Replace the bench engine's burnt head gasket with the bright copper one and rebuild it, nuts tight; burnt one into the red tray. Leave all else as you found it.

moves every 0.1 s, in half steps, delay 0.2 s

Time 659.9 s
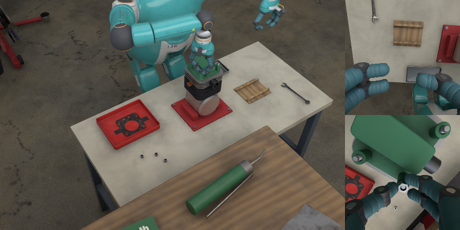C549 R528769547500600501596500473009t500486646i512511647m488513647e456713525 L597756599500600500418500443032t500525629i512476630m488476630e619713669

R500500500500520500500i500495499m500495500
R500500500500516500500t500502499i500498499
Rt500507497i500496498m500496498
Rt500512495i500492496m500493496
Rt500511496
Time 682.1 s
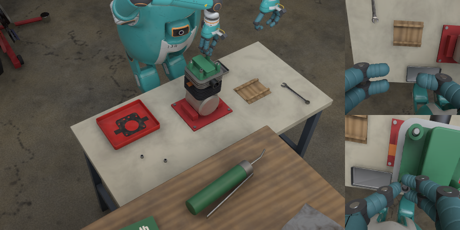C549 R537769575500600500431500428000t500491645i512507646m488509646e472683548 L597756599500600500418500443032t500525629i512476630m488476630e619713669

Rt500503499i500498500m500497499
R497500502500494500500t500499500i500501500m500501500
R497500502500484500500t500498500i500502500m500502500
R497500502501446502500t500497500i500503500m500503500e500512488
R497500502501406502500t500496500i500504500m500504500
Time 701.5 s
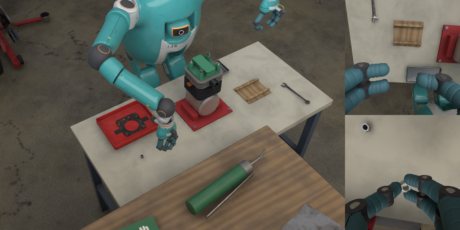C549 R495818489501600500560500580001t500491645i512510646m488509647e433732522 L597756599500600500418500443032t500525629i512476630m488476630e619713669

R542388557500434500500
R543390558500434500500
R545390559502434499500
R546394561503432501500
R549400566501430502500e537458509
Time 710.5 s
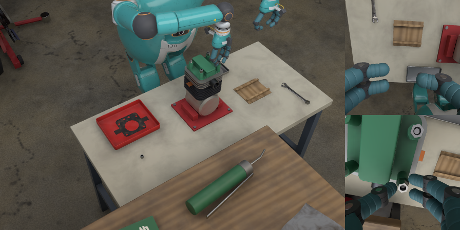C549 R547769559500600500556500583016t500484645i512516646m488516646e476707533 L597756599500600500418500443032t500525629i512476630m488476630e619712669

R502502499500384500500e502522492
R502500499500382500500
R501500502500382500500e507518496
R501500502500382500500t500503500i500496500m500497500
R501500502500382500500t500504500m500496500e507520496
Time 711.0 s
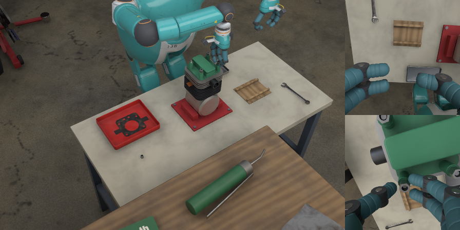C549 R547769559500600500453500588015t500484645i512516646m488516646e477713531 L597756599500600500418500443032t500525629i512476630m488476630e619713669

R501502502500390500500i500496500
R500500500500430500500t500504500i500495500m500496500
R500500500500476500500t500504500m500496500
R500500500500508500500t500499500i500495500m500496500
R500500500500528500500t500499500i500499500m500500501e499490503
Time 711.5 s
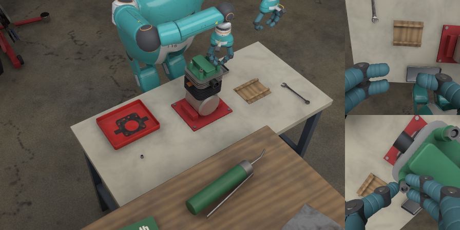C549 R547769559500600501403500523006t500488645i512511647m488512646e479718530 L597756599500600500418500443032t500525629i512476630m488476630e619712669

R499500498500564500500t500505498i500497499m500497499
R499500498500598500500t500510496i500494497m500494497e496480505
R499500498500614500500t500512495i500492496m500492496
R497500499500616500500t500511495i500492496m500492496
R498500501500614500500m500493497e495474507
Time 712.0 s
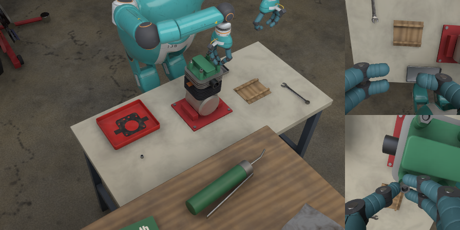C549 R547769559500600500429500570002t500490645i512508646m488510646e478715530 L597756599500600500418500443032t500525629i512476630m488476630e619712669

R498498501500616500500
R499498503500616500500
R499498503500616500500e498480508
R499498503500616500500
R500498504500616500500e497474511
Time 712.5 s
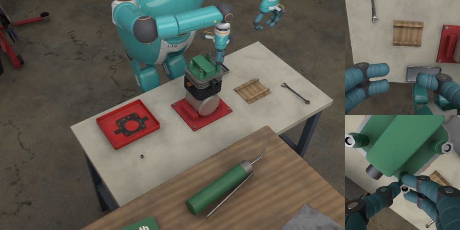C549 R546769559500600500527500596001t500490644i512507645m488509645e476710532 L597756599500600500418500443032t500525629i512476630m488476630e619712669

R502498503500616500500
R502498503500616500500e499472514
R502498503500616500500
R502498503500616500500e499474514
R504498502500616500500
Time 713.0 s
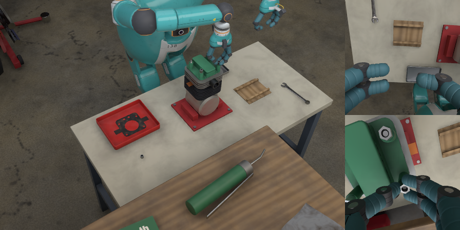C549 R546769559500600500597500523001t500490644i512507645m488508645e476703535 L597756599500600500418500443032t500525629i512476630m488476630e619712669

R504498502499616498500e498470517
R504498502499616498500
R504498502500616500500e503470521
R504500500500616500500
R504498500500616500500e505470525
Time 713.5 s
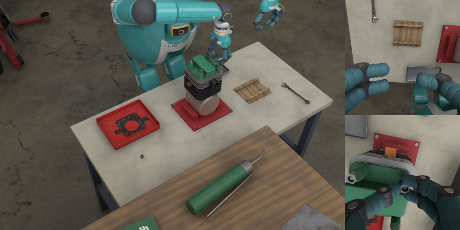C549 R546769560500600500567500425001t500490644i512507645m488509645e475696539 L597756599500600500418500443032t500525629i512476630m488476630e619712670

R504498500500616500500
R503500501498616501500e505468529
R502500499498614501500
R502500499500608500500
R500498500500568500500e504482519
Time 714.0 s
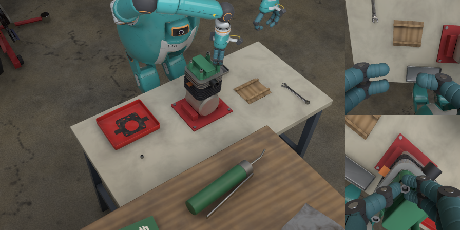C549 R547769560500600500466500406001t500490644i512507645m488509645e477689545 L597756599500600500418500443032t500525629i512476630m488476630e619712669

R500498500500526500500
hold
Rt500511495m500494498
hold
hold
R498498501
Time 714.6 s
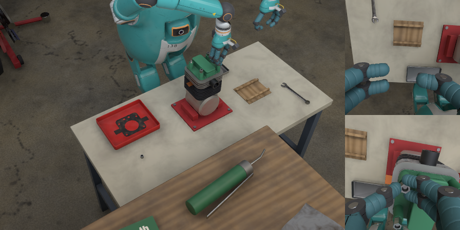C549 R547769560500600500431500427001t500491644i512507645m488509646e477685549 L597756599500600500418500443032t500525629i512476630m488476630e619712669

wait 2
Rt500505498i500496499m500497499
R498498501500498500500t500499500i500499500m500499500
R498498501500494500500t500498500i500501500m500502500
R498498501500486500500t500498500i500503500m500503500
R498500501500448500500t500497500i500504500m500504500
R497500502500408500500m500504500e497522479
R496500500500388500500i500502499
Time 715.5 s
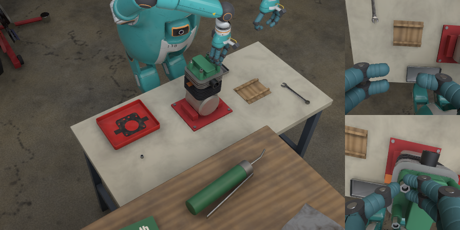C549 R547769560500600500436500424005t500488645i512510646m488511646e477685549 L597756599500600500418500443032t500525629i512476630m488476630e619712669

R497500499500384500500m500501500
R499500498500382500500e495528475
R499500498500382500500i500500499
R499498498500382500500t500499500i500501500e498526480
R499500498500384500500t500498500i500502501m500501500
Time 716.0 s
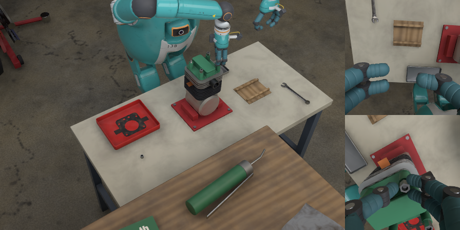C549 R546769560500600500527500404011t500486645i512513645m488514646e476692542 L597756599500600500418500443032t500525629i512476630m488476630e619712669

R499500498500384500500
R499500498501384502500t500498500i500502501e500526484
R501500497501382502500
R501500497500382500500t500499501m500501501e501526486
R501502497502384499500
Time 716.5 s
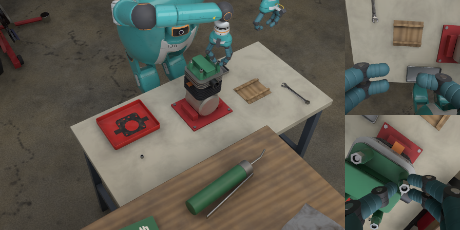C549 R546769560500600500598500479014t500484645i512515646m488515646e475700537 L597756599500600500418500443032t500525629i512476630m488476630e619712669

R501500497502384499500e501520490
R501500497500382500500
R502498499500382500500
R503502501500382500500e504524491
R502502499500384500500
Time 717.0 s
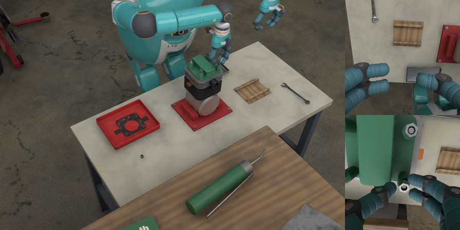C549 R546769559500600500556500583016t500483646i512515646m488516647e476708532 L597756599500600500418500443032t500525629i512476630m488476630e619712669

R500500500500384500500
R503500501500382500500e503520494
R503500501500382500500
R501500502500382500500t500505500i500497501m500495500e505514497
R501500502500382500500t500506500i500496501m500494500
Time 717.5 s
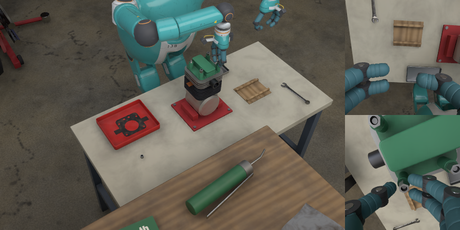C549 R547769559500600501463500593016t500483646i512515646m488516647e477713531 L597756599500600500418500443032t500525629i512476630m488476630e619712669

R501500502500390500500i500495500m500494499
R501500502500432500500t500501500i500494500m500494500
Ri500494499m500494499
R500500500500508500500i500494500m500499500
R500500500500528500500t500503499i500499499m500498499
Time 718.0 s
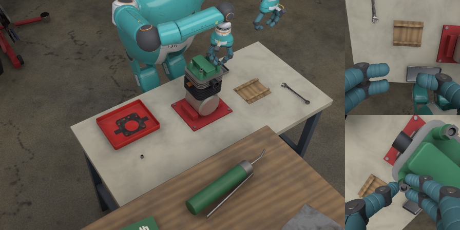C549 R547769559500600500403500525006t500487646i512511647m488510647e479718530 L597756599500600500418500443032t500525629i512476630m488476630e619712669

R499500498500564500500t500508497i500497498m500496498e495484503
R499500498500596500500t500512495i500495497m500492497
R499500498500612500500m500492497e493480504
R497500499500616500500t500511495i500494497m500491496
R498498501500616500500t500511495i500493497m500491496e491476505
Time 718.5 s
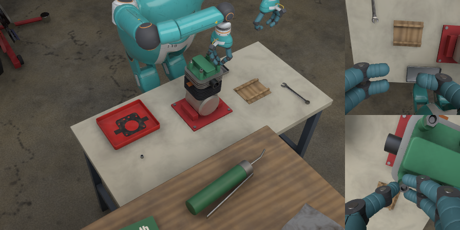C549 R547769559500600500422500562002t500489646i512508646m488509647e478716530 L597756599500600500418500443032t500525629i512476630m488476630e619712670

R498498501500616500500t500513494i500492497m500490495
R498498501500616500500e497478506
R498498501500616500500m500490496
R499498503500614500500i500493497e497474511
R499498503500616500500
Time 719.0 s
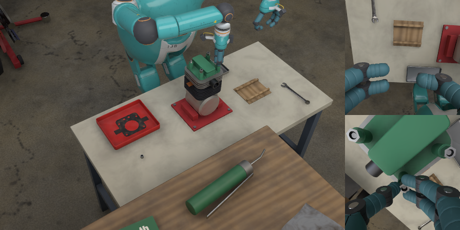C549 R546769559500600501517500599001t500489645i512507646m488508646e476710532 L597756599500600500418500443032t500525629i512476630m488476630e619712669

R499498503500616500500e498472513
R499498503500616500500
R499498503500616500500
R502500503500616500500e500472516
R502498503500616500500
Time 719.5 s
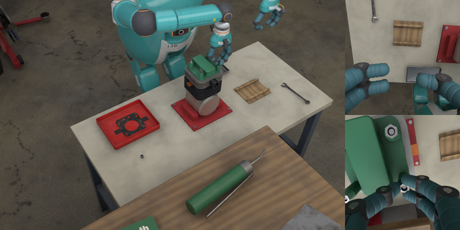C549 R546769559500600500594500533001t500489645i512506646m488508646e475704535 L597756599500600500418500443032t500525629i512476630m488476630e619712670

R502498503500616500500
R502498503500616500500e502470520
R502500503500616500500
R501500502500616500500
R503498501501616502500e504472523
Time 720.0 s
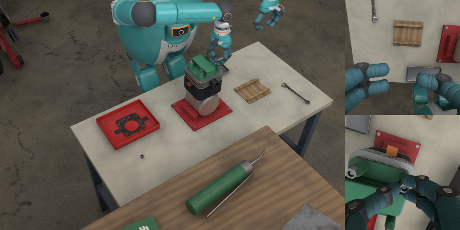C549 R546769560500600500574500433000t500490645i512506646m488508646e475697539 L597756599500600500418500443032t500525629i512476630m488476630e619712669

R503500501501616502500
R501500502498616501500e505468529
R501498502498614501500
R501500502500608500500
R500500500500570500500e504482519
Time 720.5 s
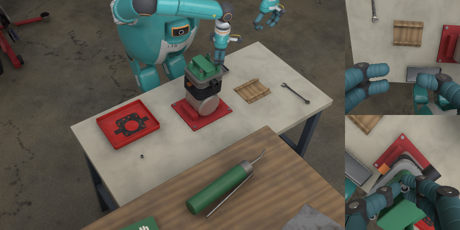C549 R547769560500600500477500403000t500490645i512507646m488508647e476689545 L597756599500600500418500443032t500525629i512476630m488476630e619712669

hold
hold
hold
Rt500509496i500495498m500492496
R499498503500498500500t500503499i500498500m500497499
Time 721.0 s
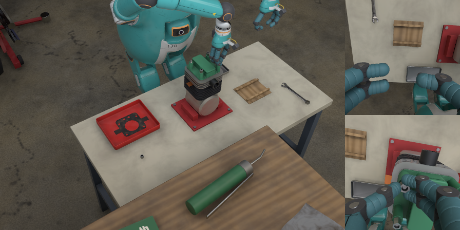C549 R547769560500600500432500427000t500490645i512507646m488508647e477685549 L597756599500600500418500443032t500525629i512476630m488476630e619712669

R499498503500496500500t500499500i500501500m500501500
R498500501500486500500t500498500i500502500m500502500
R498500501500448500500t500497500i500503500m500503500
R497500502500410500500t500496500i500504500m500504500e493522476
R496500500502392499500t500495500i500506500m500507500
R497500499500388500500i500507500m500507500e494528473
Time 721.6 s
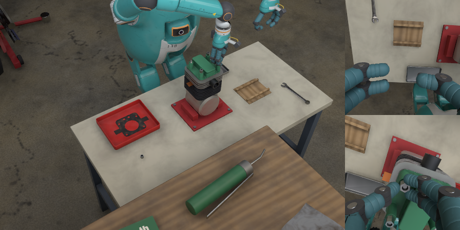C549 R547769560500600500453500412006t500487645i512510647m488511647e477687547 L597756599500600500418500443032t500525629i512476630m488476630e619712669

R499500498500388500500t500498500
R500500500500388500500i500502500m500501500e498526480
R499500498500388500500
R499500498500388500500i500499500e499526482
R499498498500388500500
